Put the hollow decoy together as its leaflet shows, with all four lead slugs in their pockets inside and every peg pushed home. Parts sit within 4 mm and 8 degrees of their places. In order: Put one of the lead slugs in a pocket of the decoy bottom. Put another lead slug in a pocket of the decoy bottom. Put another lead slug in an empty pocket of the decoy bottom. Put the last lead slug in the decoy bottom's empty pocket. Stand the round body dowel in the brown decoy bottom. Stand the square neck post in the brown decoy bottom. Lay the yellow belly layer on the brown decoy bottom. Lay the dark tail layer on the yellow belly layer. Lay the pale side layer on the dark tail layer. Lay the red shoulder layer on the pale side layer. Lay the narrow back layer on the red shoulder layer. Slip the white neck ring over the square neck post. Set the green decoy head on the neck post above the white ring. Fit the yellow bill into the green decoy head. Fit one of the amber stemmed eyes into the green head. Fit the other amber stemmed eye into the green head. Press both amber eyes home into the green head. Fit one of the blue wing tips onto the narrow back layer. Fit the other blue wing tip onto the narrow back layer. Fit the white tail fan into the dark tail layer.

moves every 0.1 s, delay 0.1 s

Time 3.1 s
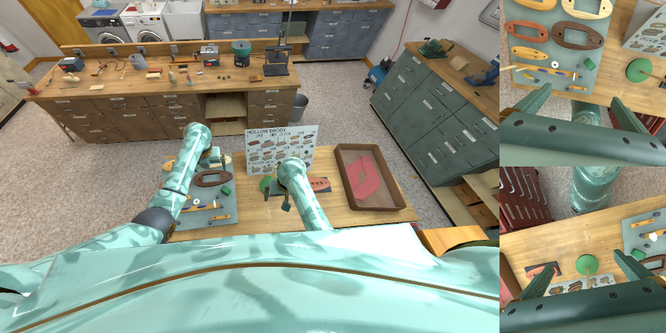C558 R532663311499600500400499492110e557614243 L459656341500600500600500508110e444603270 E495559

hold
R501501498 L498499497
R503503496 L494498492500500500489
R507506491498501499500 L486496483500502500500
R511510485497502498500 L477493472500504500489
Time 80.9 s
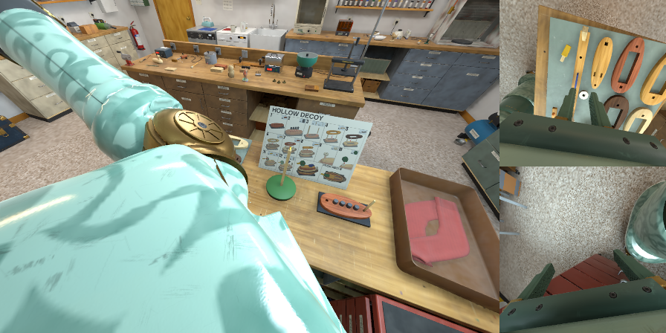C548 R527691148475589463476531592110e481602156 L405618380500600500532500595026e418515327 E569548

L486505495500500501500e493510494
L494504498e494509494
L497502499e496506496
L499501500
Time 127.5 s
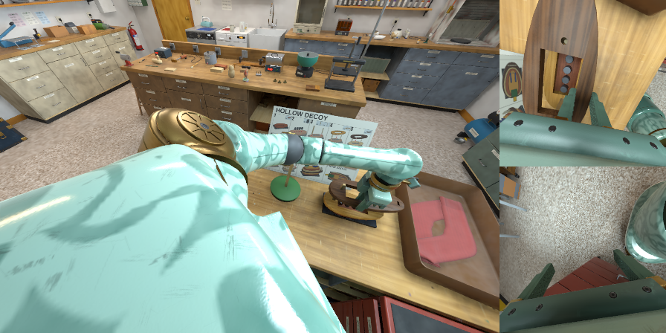C548 R526690148474589463476531592110e480602156 L598633321500600500467500406026e526579336 E569548

L500509500
L500519500
L499530500
L500533500
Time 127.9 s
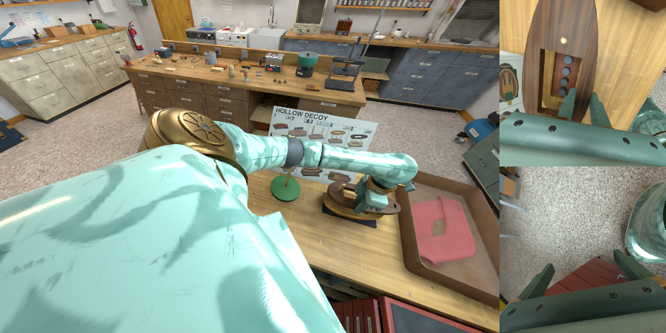C548 R526690148474589463476531592110e480602156 L598639321499600500467500406026e526581334 E569548

L499525499
L500512500
hold
hold
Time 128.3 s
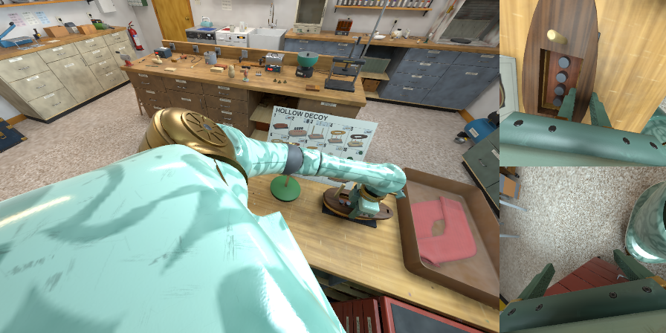C548 R526690148474589463476531592110e480602156 L598648321500600500467500406026e526584331 E569548

hold
L500500500500500500510
L499500500500500500507
hold
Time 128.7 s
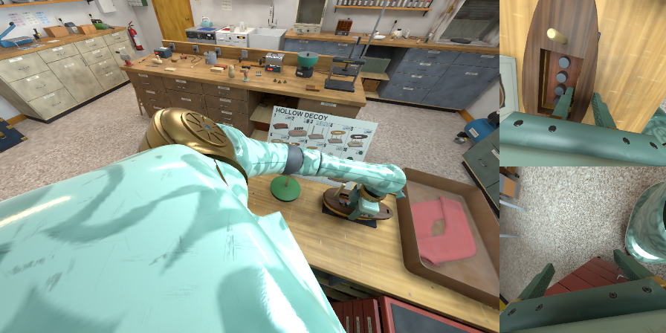C548 R526690148474589463476531592110e480602156 L598648321500600500467500406034e526584331 E569548

hold
L500498500
L500492500
L499484500
L490479499
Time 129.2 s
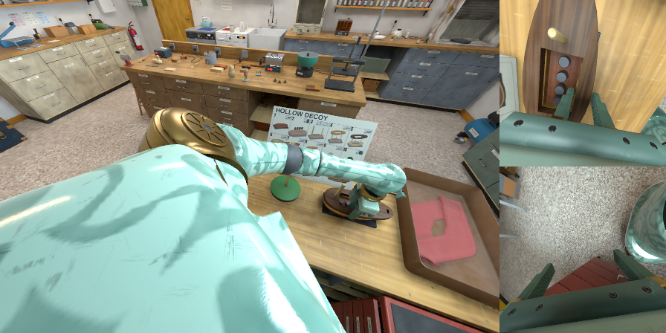C548 R526690148474589463476531592110e480602156 L597647321500600500467500406033e526584332 E569548

L478478499500500500506
L462484499
L448493498
L439499498e450503525
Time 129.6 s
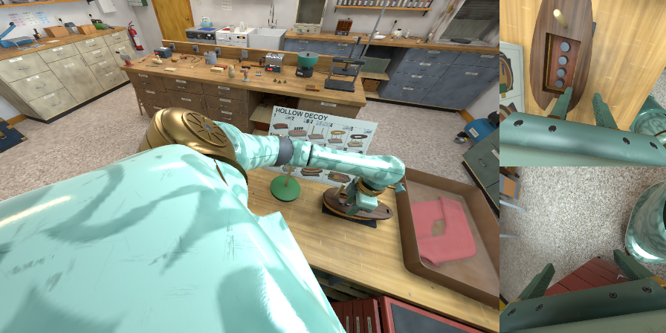C548 R526690148474589463476531592110e480602156 L589639321501600500467501406039e518583340 E569548

L434501498499499501500
L432502500
L431503502
L430503506
